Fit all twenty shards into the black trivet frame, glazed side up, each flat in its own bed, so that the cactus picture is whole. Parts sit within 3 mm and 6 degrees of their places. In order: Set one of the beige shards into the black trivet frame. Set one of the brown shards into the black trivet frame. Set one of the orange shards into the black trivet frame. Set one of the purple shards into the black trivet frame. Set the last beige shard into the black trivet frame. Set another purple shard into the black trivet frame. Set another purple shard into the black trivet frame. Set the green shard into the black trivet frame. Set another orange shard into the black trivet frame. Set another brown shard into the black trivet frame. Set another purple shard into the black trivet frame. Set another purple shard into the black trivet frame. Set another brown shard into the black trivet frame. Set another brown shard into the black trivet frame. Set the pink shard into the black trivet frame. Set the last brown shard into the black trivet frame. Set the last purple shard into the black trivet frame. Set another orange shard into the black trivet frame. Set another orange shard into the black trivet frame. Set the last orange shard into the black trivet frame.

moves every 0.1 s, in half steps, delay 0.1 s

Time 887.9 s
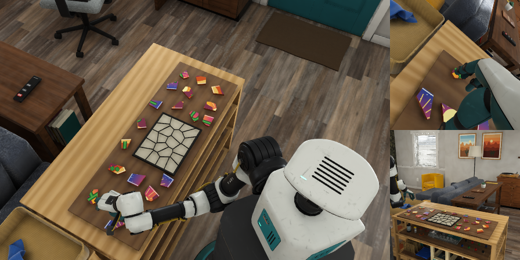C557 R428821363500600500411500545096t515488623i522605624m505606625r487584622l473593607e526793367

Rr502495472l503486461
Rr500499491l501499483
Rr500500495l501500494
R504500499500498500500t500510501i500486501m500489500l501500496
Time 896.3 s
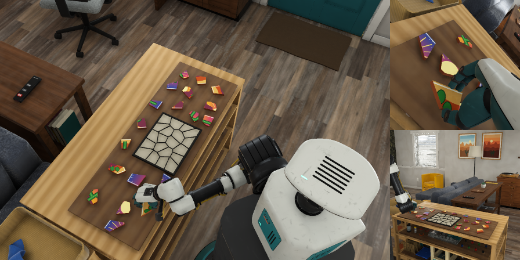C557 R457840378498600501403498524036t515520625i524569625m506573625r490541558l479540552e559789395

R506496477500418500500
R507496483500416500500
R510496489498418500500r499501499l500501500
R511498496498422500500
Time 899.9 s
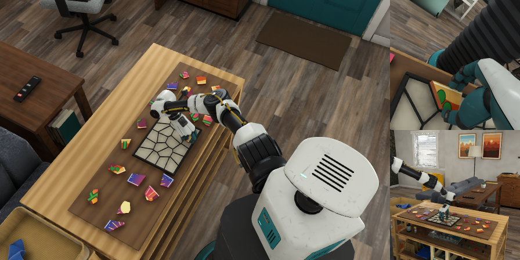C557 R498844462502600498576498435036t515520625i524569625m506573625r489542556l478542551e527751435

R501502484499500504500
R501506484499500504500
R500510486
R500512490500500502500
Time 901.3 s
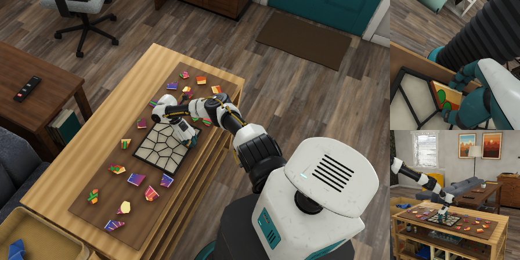C557 R498849459499600498576499435036t515520625i524569625m506573625r489542556l478542551e528754433

hold
hold
Rt500506499i500497500m500497499
Rt500499500i500499500m500499500
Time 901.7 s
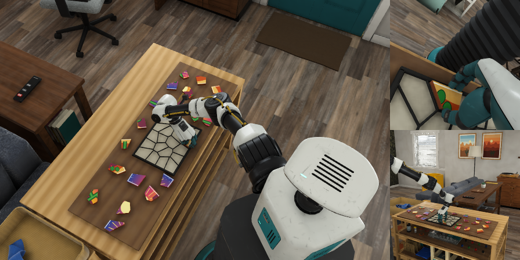C557 R498849458499600497576499435036t515520625i524569625m506573625r489542556l478542551e528754434

Rt500498500i500502500m500502500
Rt500496500i500504500m500504500
R500488498t500491500i500513500m500511500r500499502l500499501
R500476498t500488500i500516500m500512500r501497503l501498505
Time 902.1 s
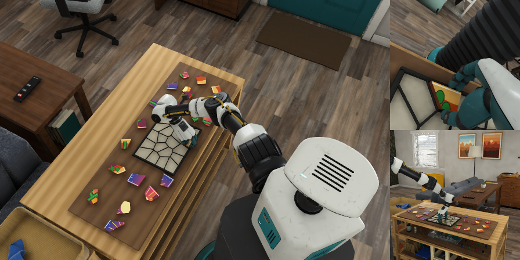C557 R498849459499600497576499435042t515516625i524572626m506576625r489542556l478542551e528754434

R499460496t500492500i500512500r500499506l501499503
R495452491500504500500r500499504l501498503
R477458480500514500500m500501500r500500503l501498503
R456470470500526500500r500500502
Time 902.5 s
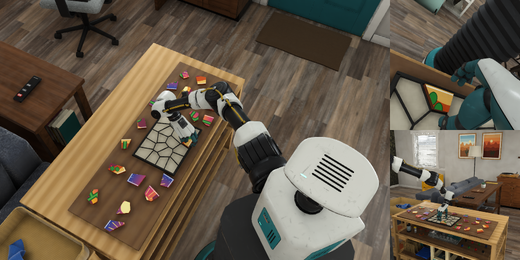C557 R497843458499600498575499434064t515507625i524586626m506587625r490540561l478540555e529745438

R432484456498540500500r500500502l500500502
R414492445498550500500r500500502
R408496442500554500500r500500502l500500501
R406496442500558500500r500500502l501500502
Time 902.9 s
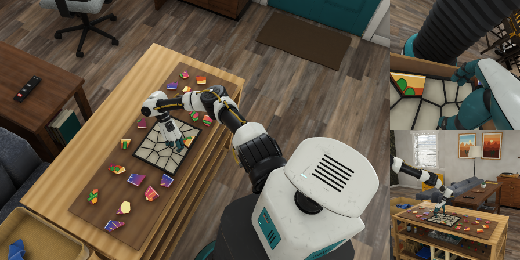C557 R481839449499600498551498414065t515507625i524586626m506587625r490540564l478539558e524747436

R408496442500558500500
R411496440500558500500l500501501
R413496441500558500500
R416496443500558500500
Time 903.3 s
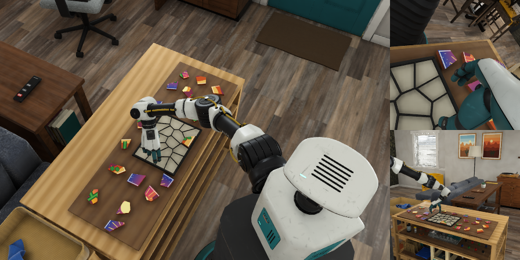C557 R464839438499600498515498401065t515507625i524586626m506587625r490540566l479539560e519753431

R418496446502558502500
R420496446502558502500
R424496447500558502500
R424496447500558502500
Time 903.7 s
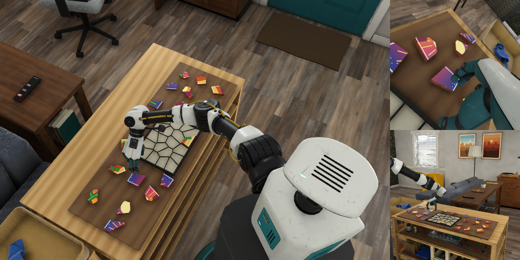C557 R444839426499600499467499405065t515507625i524586626m506587625r490540566l478539560e517756428

R428498447502558500500
R432498448502558500500
R432498448500560502500
R433498450500560502500
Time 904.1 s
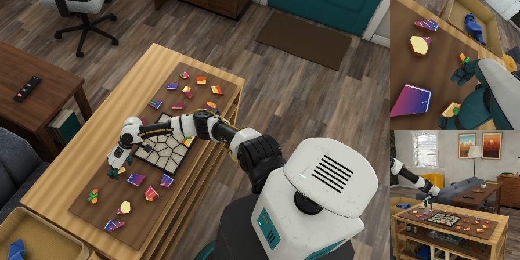C557 R428839415499600499431499428065t515507625i524586626m506587625r490540566l478539560e517762424

R437498451502558502500
R440498449502558502500
R442496450502558502500
R443496452502558502500
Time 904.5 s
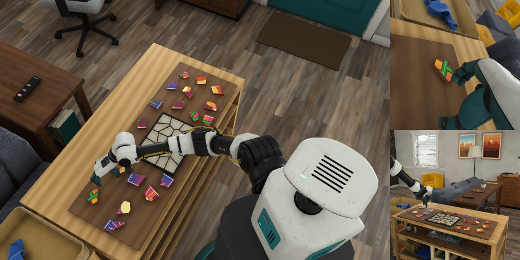C557 R414839405499600499407498464065t515507625i524586626m506587625r490540566l478539560e515773412

R447498453502558502500
R452504458502556500500
R460512463504548501500
R469520468504540501500
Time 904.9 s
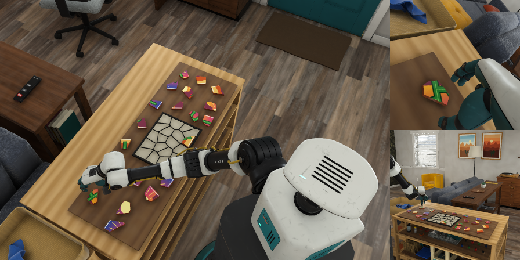C557 R404839396498600499400498501065t515507625i524586626m506587625r490540566l478539560e508780393

R483520479502524500500
R496514489502512500500
R502506498
hold
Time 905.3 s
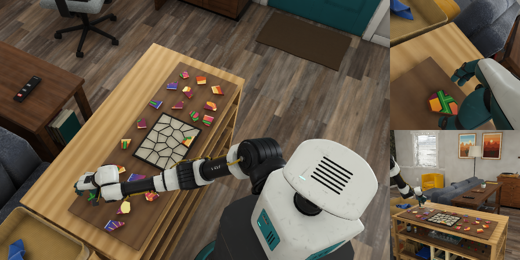C557 R398843392498600500402498521065t515507625i524586626m506587625r490540566l478539560e502780382

hold
hold
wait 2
R504498503
hold
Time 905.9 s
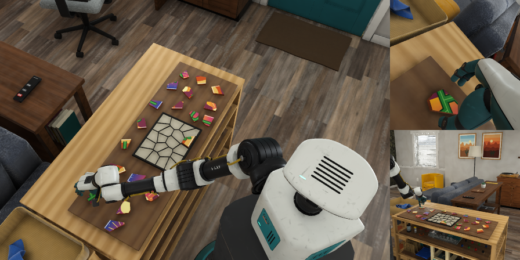C557 R399844392498600501402498521065t515507625i524586626m506587625r490540566l478539560e502780381

hold
hold
R504508499t500504500i500496500m500495500
R504518499
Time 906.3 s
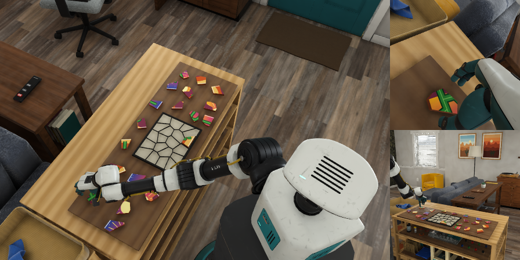C557 R399844392498600501402498521065t515507625i524586626m506587625r490540566l478539560e502780382

R502524498500502500500i500496500m500495500
R500524500t500504500i500495500m500495500
R502518500i500495500m500495500
R502508500t500504500i500495500m500495500
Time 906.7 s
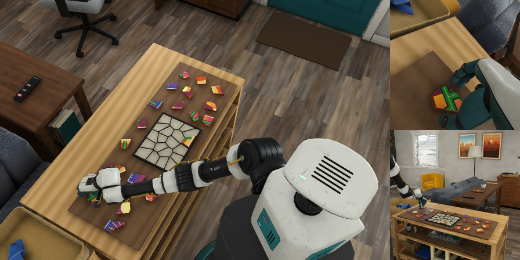C557 R399849392498600500402498522056t515510625i524582626m506581625r490540566l478539560e500779379

Rt500504500i500495500m500495500
Rt500504500i500494500m500495500
Rt500504500i500494500m500495500
Rt500505500i500494500m500495500
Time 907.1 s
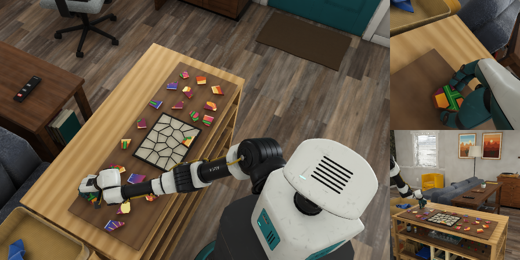C557 R399851392498600501402498522043t515516625i524575626m506574625r490540566l478539560e499779378

Rt499505500i500494500m500495500
Rt499500500i500499500m500495500
R504496499m500495500
Rt500504499i499496499m500499499
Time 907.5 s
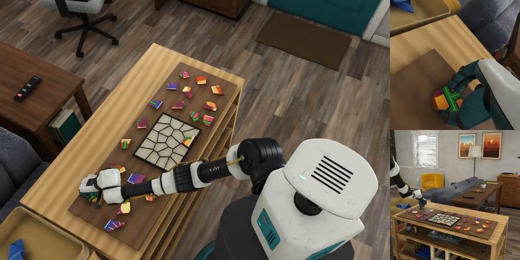C557 R399851392498600501402498522037t515518625i524571626m506568626r490540566l478539560e500779378

Rt501510499i499494499m500499499r500500499l501500499
R502496498t501515497i499492498m500497498r500500497l501500497
Rt501515497m500495498
Ri499492498r500500497l501500497
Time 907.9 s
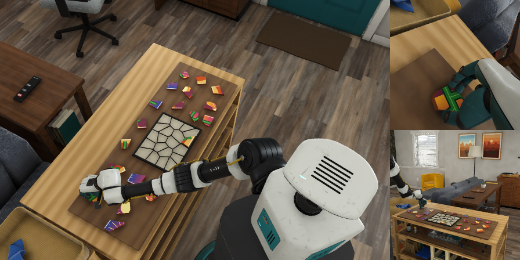C557 R399851392498600501402498522034t515519624i524570626m506568625r490540564l479539558e500779378

Rr500500497l501500498
Rl500500498
R502494498t502513498r500500497l500500498
hold
R502494498r500501497l500501498
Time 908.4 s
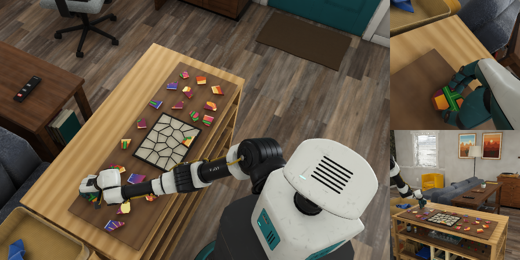C557 R399851392498600501402498522034t515519624i524570626m506567625r490540560l479539555e500779378

hold
hold
R502486498r500501499l500501498
R502476498
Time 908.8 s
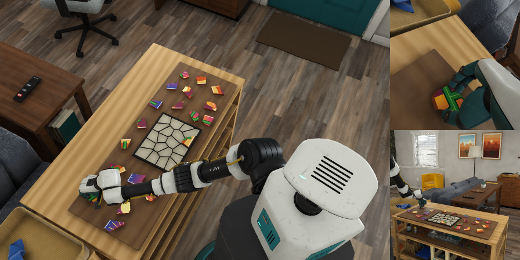C557 R399851392498600501402498522034t515519624i524570626m506567625r490541558l479540553e500779378

R504458501500498502500
R507444505500496500500r499501499
R515444521500486500500
R525456535500476500500
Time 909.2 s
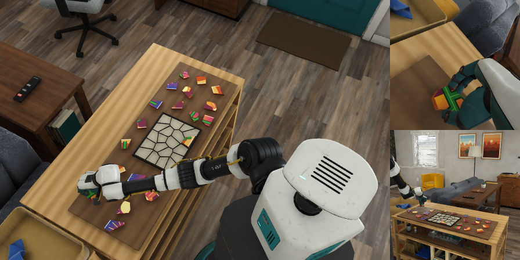C557 R399842393498600501402498519034t515519624i524570626m506567625r490542557l478541551e503780383

R538476553500462500500
R548488565498452500500
R557494570498446500500
R561496569500442500500
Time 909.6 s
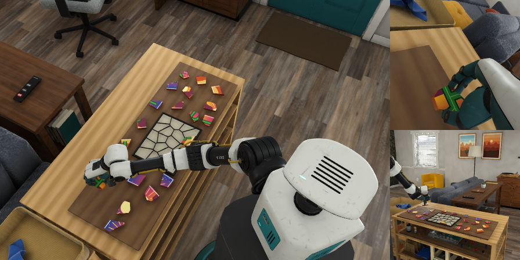C557 R408838405498600500401498490034t515519624i524570626m506567625r490542556l478541551e511778400

R564496566500442498500
R566494564498444498500
R569494560498444500500
R573496559498442500500
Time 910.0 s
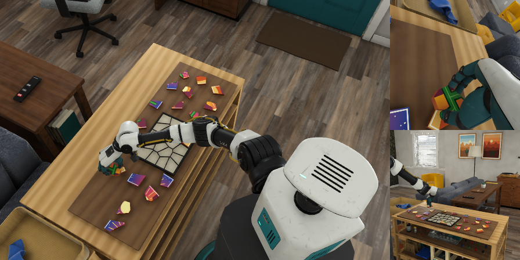C557 R421838419499600499413499450034t515519624i524570626m506567625r490542556l478541551e516767419

R576496555498442500500
R577494551498444500500
R583494548500444500500
R586494545500444498500
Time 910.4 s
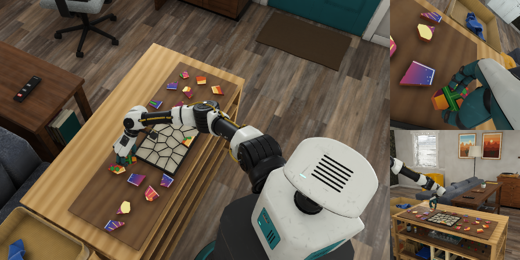C557 R435838429499600498438498422034t515519624i524570626m506567625r490542556l478541551e517757427

R590496542500442498500
R593496538500442498500
R598498535500444498500
R598500533500446498500
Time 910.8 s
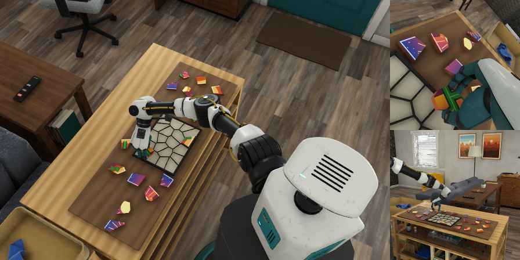C557 R455838439500600498481498402034t515519624i524570626m506567625r490542556l478541551e518752431

R587512525500452498500
R572522518500462498500
R547522508500476498500
R526514502500488498500
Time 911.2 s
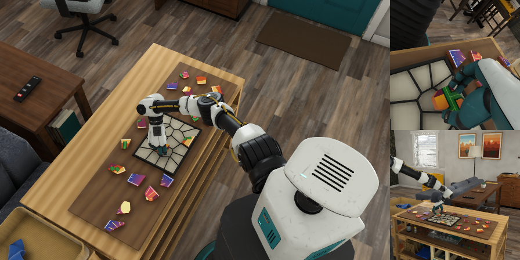C557 R472842445501600498512498401034t515519624i524570626m506567625r490542556l478541551e521752432

R511504498
R505498497502498498500
hold
hold
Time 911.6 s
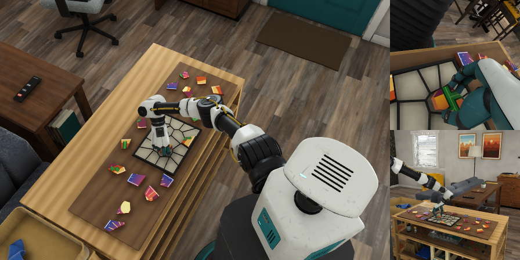C557 R474844445502600499516499401034t515519624i524570626m506567625r490542556l478541551e521754431

hold
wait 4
R501496492502500498500
R499500492505500497500
R499506492507500497500
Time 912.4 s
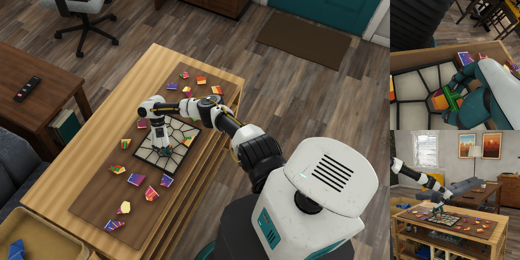C557 R474844445503600500516500401034t515519624i524570626m506567625r490542556l478541551e521754431

R499510492507500497500
R501512494507500497500
R501514494
R503510496
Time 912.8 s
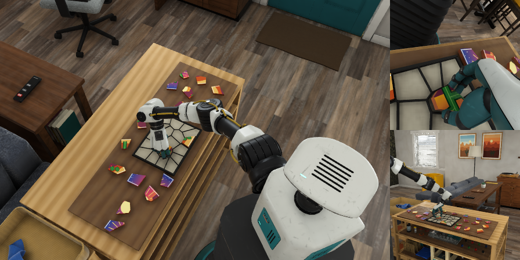C557 R473848444505600504516503401034t515519624i524570626m506567625r490542556l478541551e520756429

R503504496
hold
Rt500513498m499496499r500501499l500501500
hold
hold
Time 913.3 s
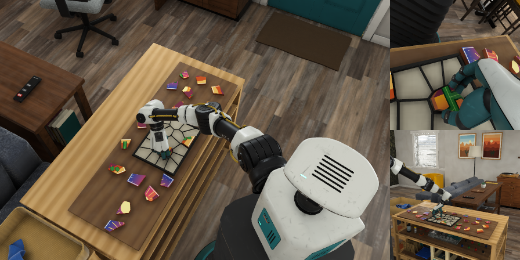C557 R473849444505600504516503401034t515519624i524570625m506567625r490542556l478541551e519758427

Rt500507499i500496499m500498499
Rt501500500i501500500m501500500r500499500l500499500
Rt501498500i500502500m501502500
R503496496t500496500i500505500m500504500
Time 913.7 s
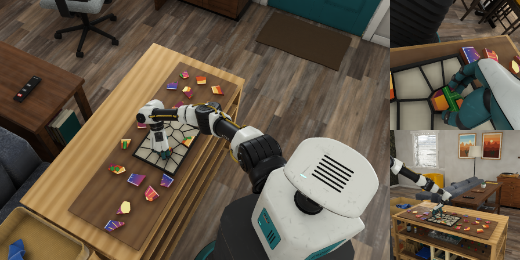C557 R473849444505600504516503401036t515517625i524570625m506568625r490542556l478542551e519758427

R503488496t500491500i499513500m500513500r500499502l501500501
R503478496t500488500i499518500m500515501r500499503l501498505
R500460498500502500500t500494500i500512500m500512500r500499507l501499504
R497450495500506502500t500499500i500504500l501498504
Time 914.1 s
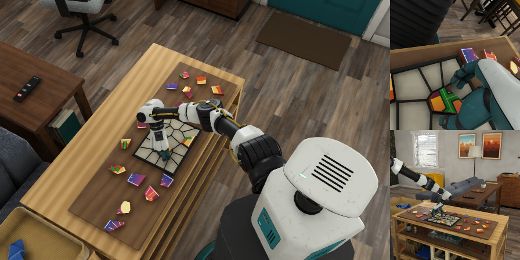C557 R473847444505600504516503401061t515507625i523585625m506581625r490541558l478540554e520757429

R488456490500514502500i500499500r500499504l501499504
R474468485498526500500t500502500i500498500r500500502l500499504
R458482483498540502500r500500502l500500503
R446492483498552502500r500500502
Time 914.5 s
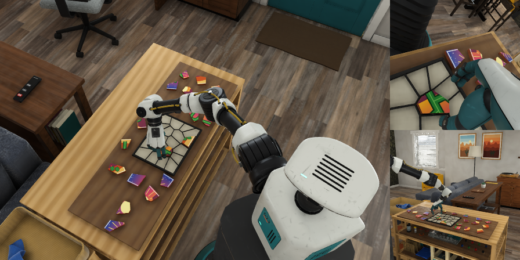C557 R469839442505600503502503400061t515508625i524585625m506585625r490540564l478539558e523748435

R444496484498560502500r500500502
R443496488499560504500
R444494495499560504500
R445494499499560504500
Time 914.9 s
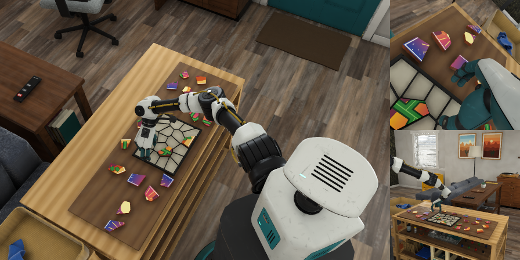C557 R458839440505600500465502406061t515509625i524585625m506585625r490540566l478539560e522748435

R446496505499562504500
R448496509501562504500
R449496514501560504500
R452496520501560504500
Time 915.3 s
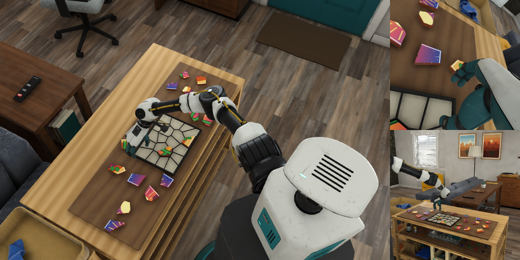C557 R446839441502600498427500431061t515509625i524585625m506585625r490540566l479539560e523747436

R453498525502562502500
R454498531502560502500
R454498535503560505500
R457500537503560505500
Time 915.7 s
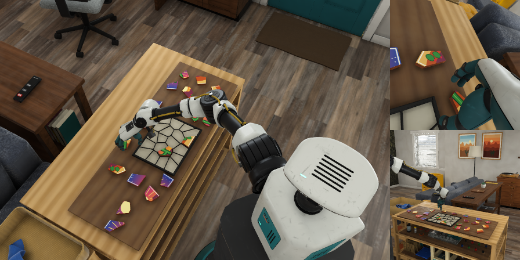C557 R434839448499600498403499475061t515509625i524585625m506585625r490540566l479539560e524751434

R464508534504552503500
R472518532504542501500
R483520519504526501500
R492516509502514500500
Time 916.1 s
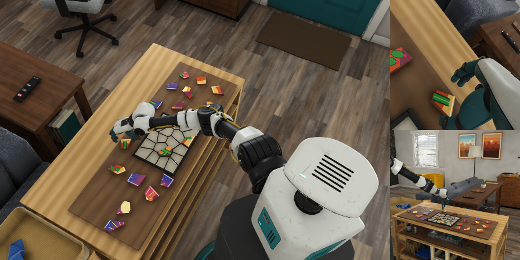C557 R427842456498600499401498510061t515509625i524585625m506585625r490540566l479539560e521760427

hold
hold
hold
R505496497502500500500
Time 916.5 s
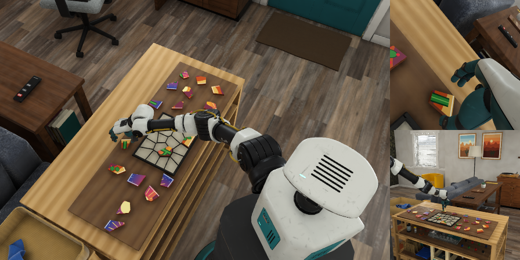C557 R426844457497600500401498514061t515509625i524585625m506585625r490540566l479539560e518763423

R503496496
R503502496t500504500i500495500m500495500
R501510496
R503520496t500504500i500495500m500495500
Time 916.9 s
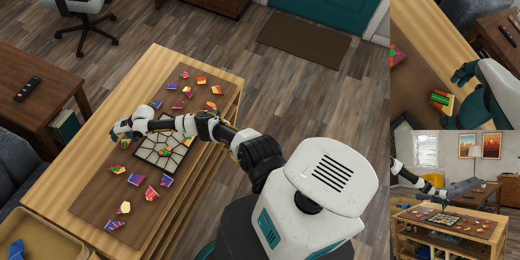C557 R426845457497600500401497514056t515511625i524582625m506582625r490540566l479539560e518763423

R503524496t500504500i500495500m500495500
R503520496t500504500i500495500m500495500
R501512494t500504500i500495500m500495500
R503504494t500504500i500495500m500495500
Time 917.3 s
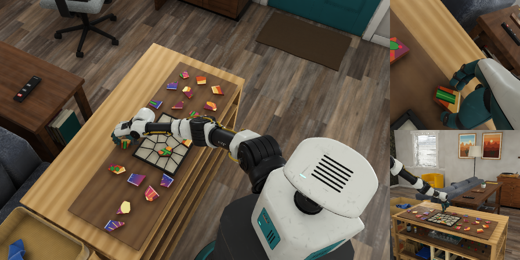C557 R426850457497600500401497514047t515515625i524577625m506577625r490540566l479539560e513766418

Rt500504500i500495500m500496500
Rt500504500i500495500m500496500
Rt500505500i500495500m500495500
Rt500505500i500495500
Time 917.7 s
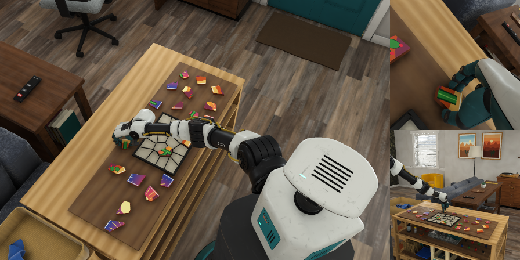C557 R426851457497600500401497514036t515520625i524570625m506571625r490540566l479539560e512766417

Rt500500499i500495500m500501500
Ri500495500
Rt500504500i500499500m500498500
Rt501510499i500499499m500495499r500500499l500500499
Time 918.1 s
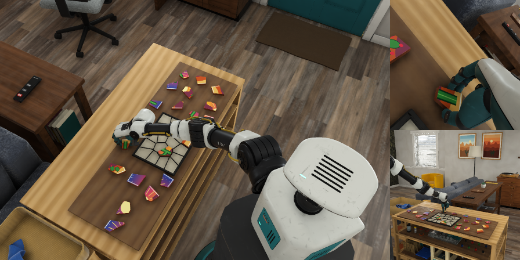C557 R426851457497600500401497514034t515519624i524566626m506571625r490540566l479539560e512766417

Rt501514498i499497499m500494499r500500497l501500497
Rt501514497i499495498m500494498
Ri499494499m500493498r500500497l501501497
Rr500500497l501501497
hold
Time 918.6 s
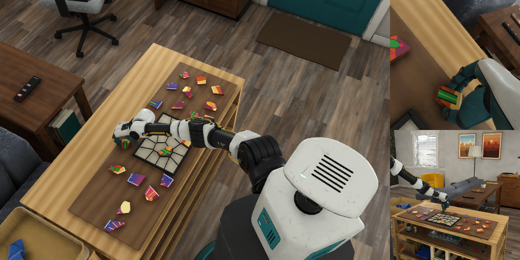C557 R426851457497600500401497514031t515522624i524566625m506570626r490540563l479539557e512766417

Ri499494498r500500497l500500498
hold
R505492495r500501497l500500498
hold
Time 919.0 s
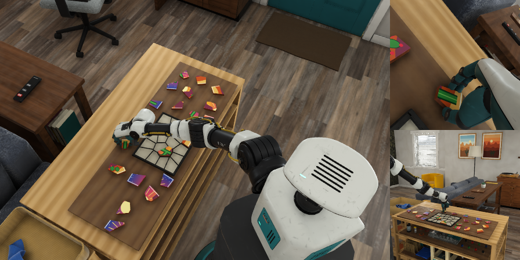C557 R426851457497600500401497514031t515522624i523566625m507570626r490540560l479540554e512766417

hold
Rr500501498l500501499
hold
R503486496
R503474496r499502499l500501499
